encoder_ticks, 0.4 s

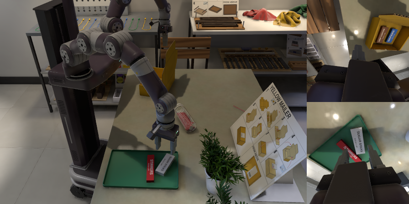R joints 21 58 12 67 1 44 -102, 534 -371 850, 0 1 -100, 99 -17 -1, 56. L joints 57 29 16 102 17 44 -70, 292 463 941, 8 -24 -97, 1 -97 25, 0. Torso joints 716. Base. Camera 756 -1139 1628, -27 78 -57, 95 31 -3
2290,2706,2182,2808,2055,2548,889,56,2701,2378,2232,3208,2245,2544,1253,0,716,0,0,2048

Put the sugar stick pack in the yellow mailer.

2296,2726,2173,2785,2055,2558,885,56,2701,2377,2232,3208,2244,2544,1254,0,716,0,0,2048
